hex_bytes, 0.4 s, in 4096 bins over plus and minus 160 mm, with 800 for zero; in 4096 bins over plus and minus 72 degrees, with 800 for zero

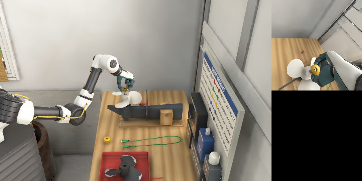R -65 814 1339, 0 100 0, 80 0 60, 30, tips 15 24 124, 24 69 125, 6 70 125, -10 43 56, -22 42 51. Base. Camera 1872, 0 53 85, 100 1 0

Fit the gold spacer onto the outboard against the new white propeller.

7FA809867800800800D72800800800800800800800800800800800800800800800800800800
